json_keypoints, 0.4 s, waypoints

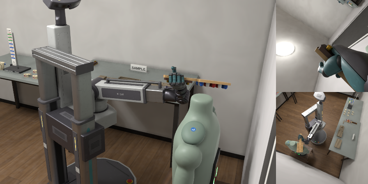R 120 -532 1221, -6 13 99, -91 -41 0, 0, tips 17 46 112, 20 32 75, 5 28 74, -6 28 66, -14 21 64. Base. Camera -989 -1329 1673, 67 62 -40, 69 -73 2
{"arm": {"points": [126.2, -547.9, 1101.9, 128.7, -528.1, 1220.6, 110.4, -536.2, 1220.7], "thumb": [17.1, 46.5, 112.0], "index": [19.5, 31.7, 74.5], "middle": [5.4, 28.3, 74.3], "ring": [-6.2, 27.6, 65.7], "little": [-14.0, 20.9, 64.3]}, "base": [0.0, 0.0, 0.000]}

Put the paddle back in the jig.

{"arm": {"points": [119.8, -557.3, 1118.2, 97.7, -529.1, 1233.2, 81.7, -541.0, 1231.3], "thumb": [17.0, 49.1, 111.2], "index": [19.2, 30.5, 72.8], "middle": [5.5, 28.3, 74.3], "ring": [-6.7, 27.7, 63.4], "little": [-11.0, 21.9, 63.3]}}
